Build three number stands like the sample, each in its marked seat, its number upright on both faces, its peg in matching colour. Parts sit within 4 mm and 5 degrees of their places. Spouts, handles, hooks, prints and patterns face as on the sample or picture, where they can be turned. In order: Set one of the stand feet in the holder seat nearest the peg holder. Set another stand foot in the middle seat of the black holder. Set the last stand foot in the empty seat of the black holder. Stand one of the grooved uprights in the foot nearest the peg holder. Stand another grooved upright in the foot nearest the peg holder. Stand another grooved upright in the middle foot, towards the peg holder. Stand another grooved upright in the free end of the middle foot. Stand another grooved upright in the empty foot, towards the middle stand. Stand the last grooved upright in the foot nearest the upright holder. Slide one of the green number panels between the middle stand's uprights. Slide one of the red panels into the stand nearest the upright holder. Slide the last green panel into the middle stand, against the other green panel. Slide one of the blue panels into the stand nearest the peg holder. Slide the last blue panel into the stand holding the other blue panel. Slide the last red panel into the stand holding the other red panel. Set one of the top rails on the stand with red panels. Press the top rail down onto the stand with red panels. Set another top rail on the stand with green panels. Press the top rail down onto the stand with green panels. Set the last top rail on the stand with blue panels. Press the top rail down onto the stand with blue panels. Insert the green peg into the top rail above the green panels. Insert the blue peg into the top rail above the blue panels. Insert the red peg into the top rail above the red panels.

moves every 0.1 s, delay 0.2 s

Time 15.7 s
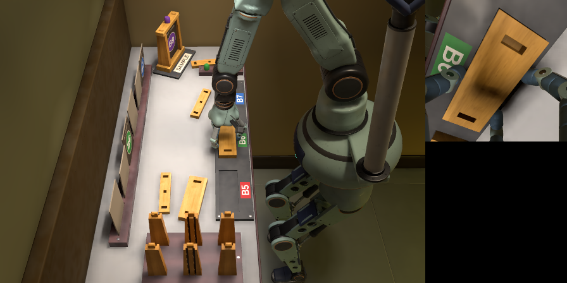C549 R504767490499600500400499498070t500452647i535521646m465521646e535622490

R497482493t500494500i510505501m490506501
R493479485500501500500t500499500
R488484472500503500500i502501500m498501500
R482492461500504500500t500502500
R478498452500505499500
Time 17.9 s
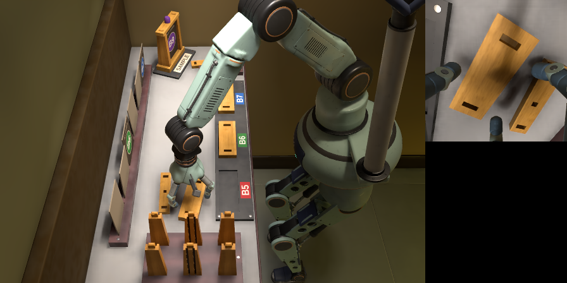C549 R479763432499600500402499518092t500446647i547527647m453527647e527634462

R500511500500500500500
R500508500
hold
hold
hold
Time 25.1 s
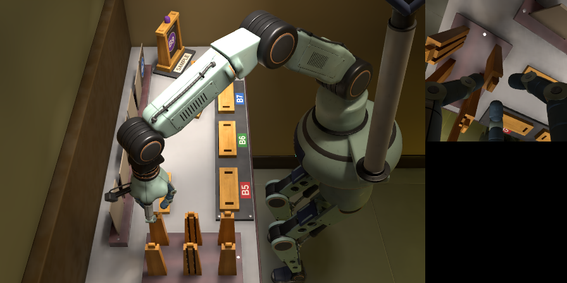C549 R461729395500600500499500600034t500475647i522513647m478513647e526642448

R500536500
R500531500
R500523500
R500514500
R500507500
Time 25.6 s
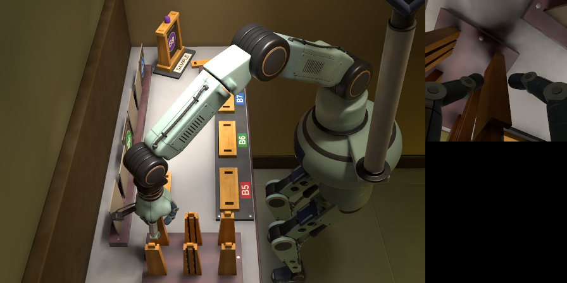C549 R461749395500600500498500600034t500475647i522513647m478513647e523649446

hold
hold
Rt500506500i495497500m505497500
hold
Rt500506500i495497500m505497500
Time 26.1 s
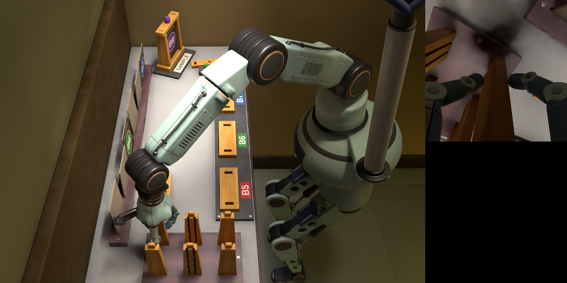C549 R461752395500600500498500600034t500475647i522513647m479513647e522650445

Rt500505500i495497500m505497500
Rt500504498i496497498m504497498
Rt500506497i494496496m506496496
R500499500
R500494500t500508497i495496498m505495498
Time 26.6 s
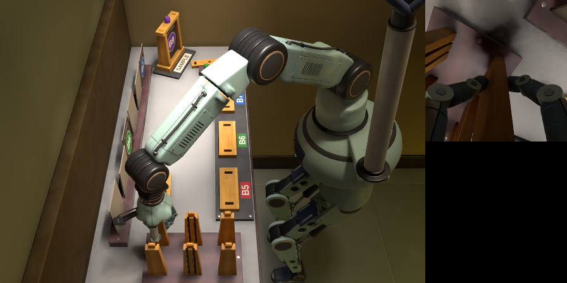C549 R461752395500600500498500600020t500481647i515510646m485510646e522650445

R500487501i497496499m502495499
R502476505500497500500i498495499
R504469512500493500500
R507471526500485500500
R511480539501478499500
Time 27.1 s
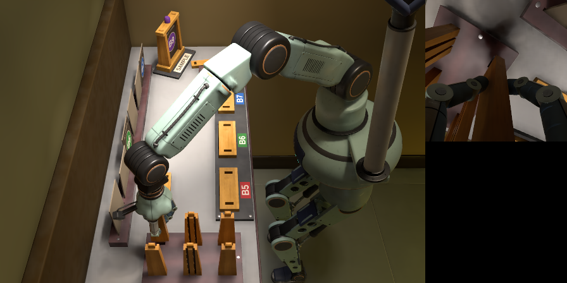C549 R462745397499600500495500600017t500481647i512509645m488509645e523647446

R515489551501471499500i500495499m501495499
R517496558501466500500
R518499562500464500500
R518500563501464499500
R518500562501465499500
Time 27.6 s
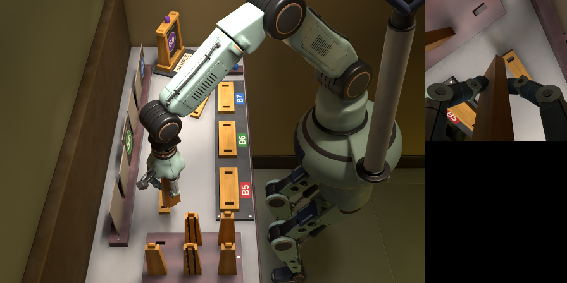C549 R469738422499600500448499585017t500481647i512509645m488509645e531631460

R518500562501464499500
R518500563501463499500i500495499m500494499
R518500562501463499500
R518500562501463499500
R517500561501465500500
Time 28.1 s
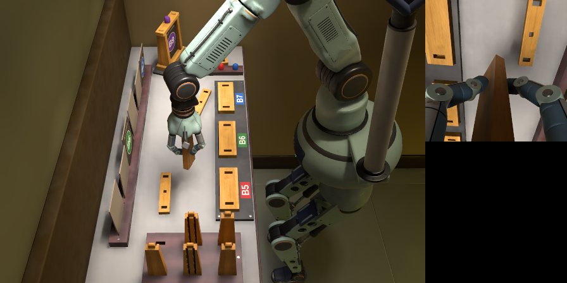C549 R479738456500600500406500534017t500481647i513509645m488508646e541620477

R517499562501464500500
R518499561501464499500
R517500561502464499500
R517500562502464499500
R517499562501464499500
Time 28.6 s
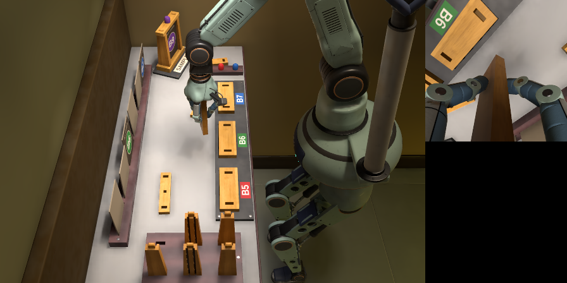C549 R489737489500600500405500469017t500481647i513508645m488508646e551614488

R517500563501463499500
R516500562501464499500
R516500562502464499500
R517502563502464499500
R516506561501465499500
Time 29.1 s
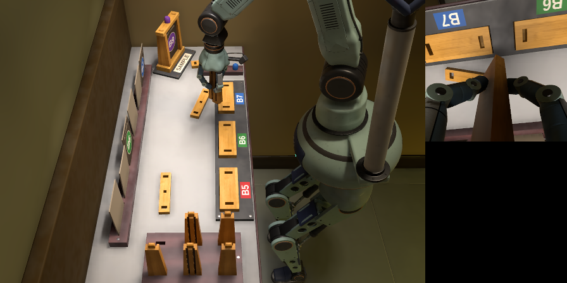C549 R498737522500600501445501416017t500481647i513508645m488508646e555613496

R513513552501470499500
R511518542501476500500
R507517528501484500500
R503512515501491500500
R500506505
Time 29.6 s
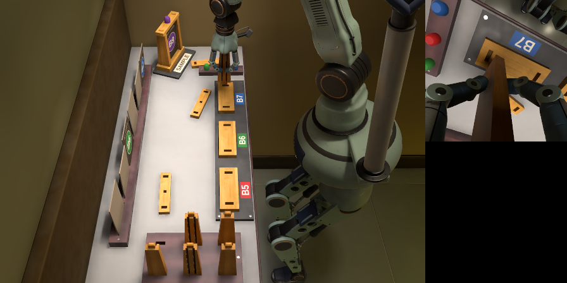C549 R506743550500600501497501400017t500481647i513508645m488508646e551616508

R500503502
hold
R500501500501500500500
hold
hold
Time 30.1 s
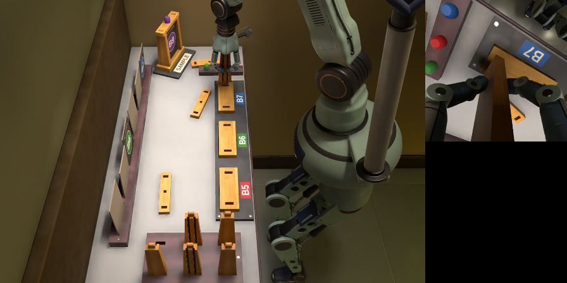C549 R507746552500600502502502400017t500481647i513508645m488508646e549618511

R500500500499500500500
R501500500498500500500
R502500499498500500500
R502501499498500500500
hold
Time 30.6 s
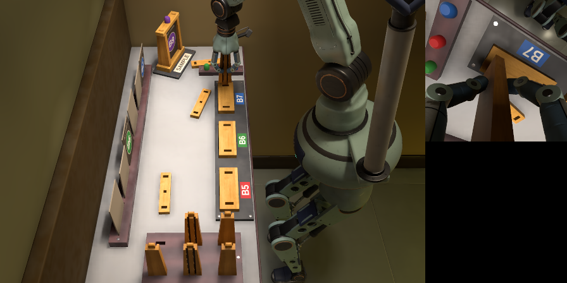C549 R507746552500600501502501400017t500481647i513508645m488508646e548618511

R500502500
R500504500
R500507500
R500509500
R500510500
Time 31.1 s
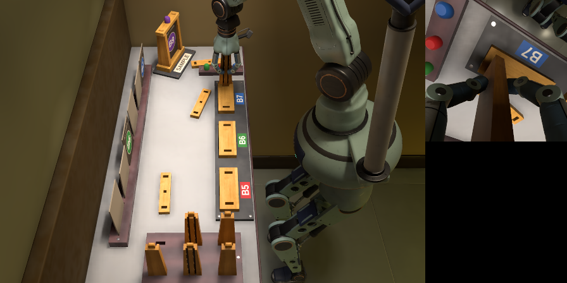C549 R507747552500600499502499400017t500481647i513508645m488508646e548618512

R500513500
R500515500
R500517500i496496498m504496498
R500518500
R500515500
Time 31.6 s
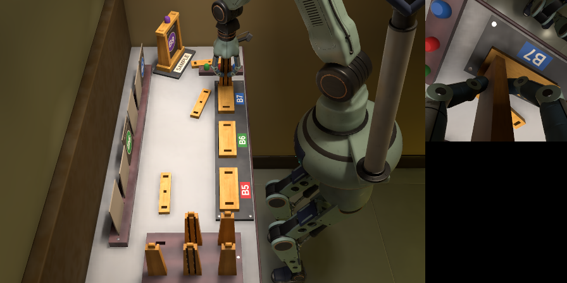C549 R507751552499600500502500400017t500481647i513509645m488508646e546620514

R501514499
R500511499
R500507499
R501503499
R501499499
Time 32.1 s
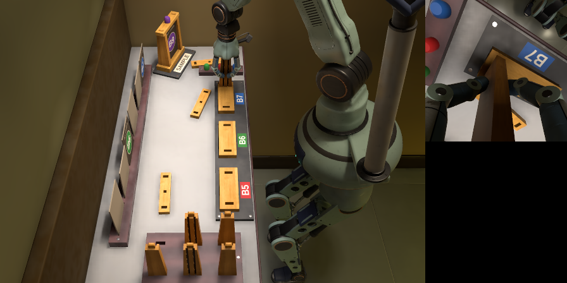C549 R507751552499600500502500400015t500482647i511509645m489509645e545620514

hold
R500500500
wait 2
Rt500504498i500498499m501498499
R500501500t500499500i500499500m500499500
Rt500498500i502501500m498501500
R500499500t500496500i504502500m496502500
R500495500t500493500i509504501m491504501
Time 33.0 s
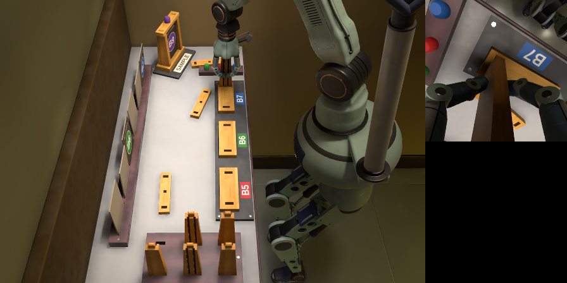C549 R507751552500600500502500400015t500480647i510509645m490509645e546620514

R500490500t500496499i509503501m490503501
R500477500i507502501m493502501
R500465500i504500501
R500457500
R500455499m499500500
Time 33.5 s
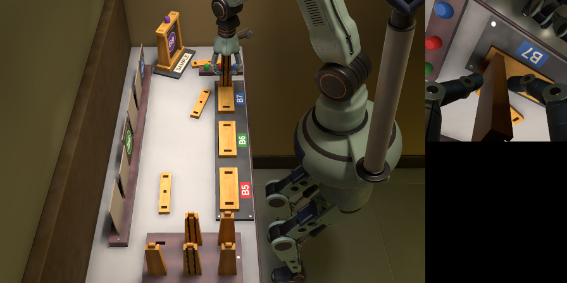C549 R507746552500600500502500400033t500474647i520513646m480513646e549618511

R500458496
R500465490
R500477477
R500489463
R500497450
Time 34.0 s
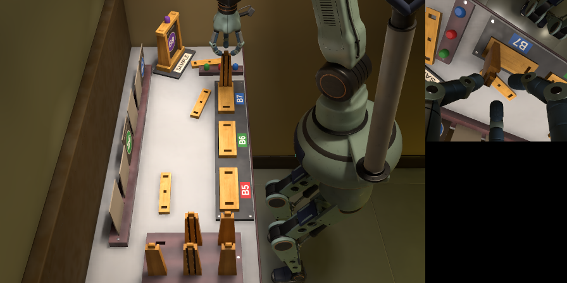C549 R507723550499600500502500400034t500474646i521513646m479513646e561611501

R499500442
R499500437
R500500436
R500501437
R499501436
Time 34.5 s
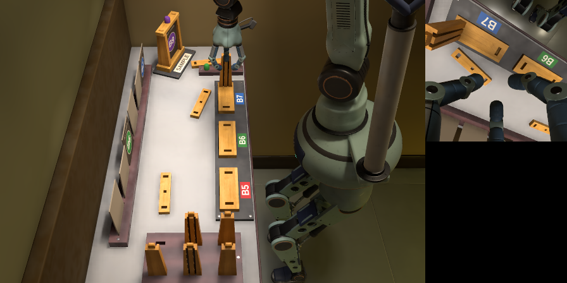C549 R507720523500600500502500400034t500474646i521512646m478513646e571608491

R499501436
R499501437
R499500437
R499500437
R499501436
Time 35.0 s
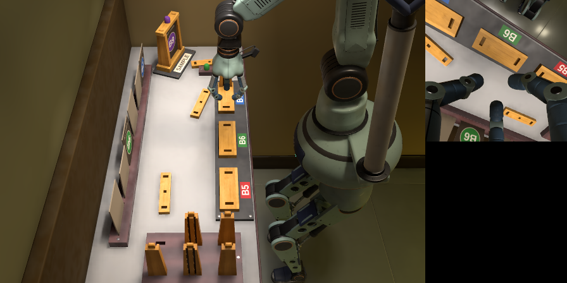C549 R507720488500600501502501400034t500474646i521512646m478513646e578607489

R499501436
R499501436
R498500436
R498500436499500500500
R498501435
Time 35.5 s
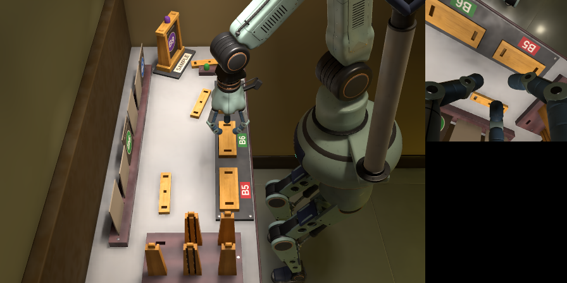C549 R506720454500600501502501400034t500474646i521512646m478513646e570608487

R499501434
R499501436
R499501437
R498501438
R498502445
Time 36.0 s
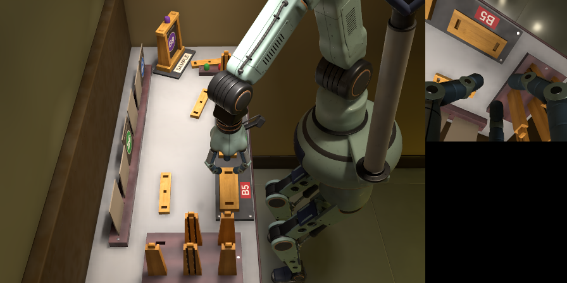C549 R506720420500600501502501400034t500474646i521512646m478513646e558612473

R499504456
R500511472
R500520485
R499531495
R499540499
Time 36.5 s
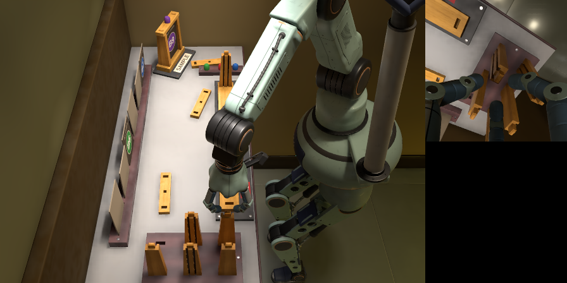C549 R506722394500600500502500400034t500474646i521512646m478513646e551620458

R500545500
R500546500
R500538500500500500500
R500530500
R500517500
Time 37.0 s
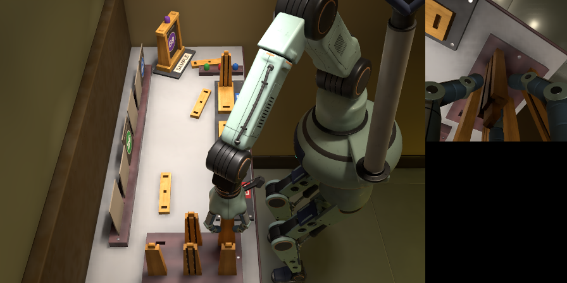C549 R506743393500600500502500400034t500474646i521512646m478513646e545627450

R501509501
hold
R500501500
hold
hold
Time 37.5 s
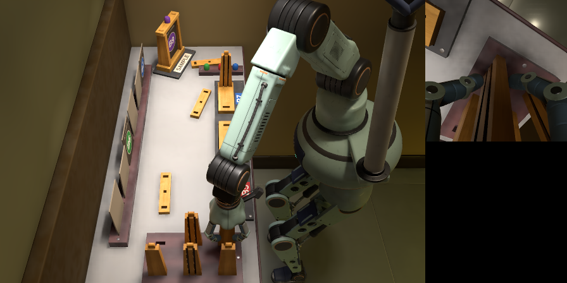C549 R506752393500600500502500400034t500474646i521512646m478513646e542630446

R500500500t500505500i496498500m504497500
Rt500509500
R500500500t500504500i496497500
Rt500505500i496497500m504498500
Rt500499500i496497500m504498500
Rt500503499i497498499m503498499
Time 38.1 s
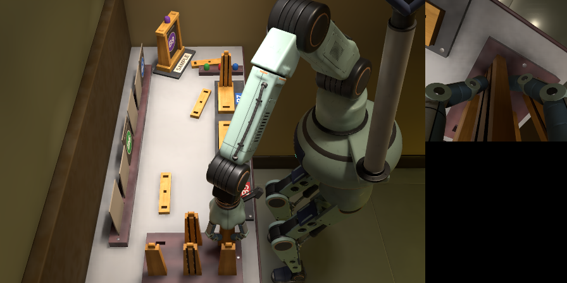C549 R506752393500600500502500400025t500480647i518510647m482510647e542630446

Rt500506497i494496496m505496497
Ri496497497
R500499500t500508497i496496498m504496498
R500495500i498496499
R500489500t500507498i499496499m501496499
R500478500
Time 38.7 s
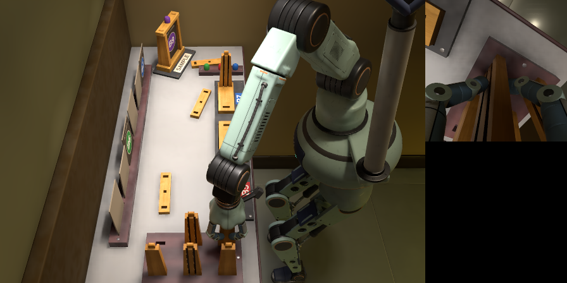C549 R506752393500600500502500400018t500481646i513509645m487509645e542630446

R500467502
R500458508
R500457516
R500462531
R501472545t500507497i500495499m500495499
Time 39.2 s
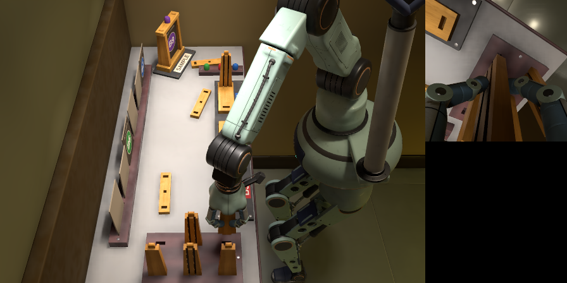C549 R506736395500600500502500400018t500481647i513509645m487509645e547624452

R501483555
R501493560
R501498562
R501500562
R501501562
